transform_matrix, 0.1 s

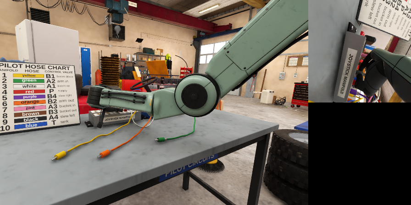R 821 32 919, 21 -90 -38, 98 20 7, 1, tips 21 41 128, 25 68 131, 9 54 75, -14 51 68. Camera 133 435 1100, 71 -68 -18, -69 -73 4
matrix: -0.015 0.978 0.210 0.821 0.385 0.199 -0.901 0.032 -0.923 0.068 -0.379 0.919; gripper: 0.001; thumb: 0.021 0.041 0.128; index: 0.025 0.068 0.131; middle: 0.009 0.054 0.075; ring: -0.014 0.051 0.068

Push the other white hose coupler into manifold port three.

matrix: -0.018 0.978 0.206 0.822 0.380 0.198 -0.904 0.030 -0.925 0.062 -0.376 0.923; gripper: 0.000; thumb: 0.025 0.064 0.115; index: 0.029 0.046 0.116; middle: 0.008 0.054 0.075
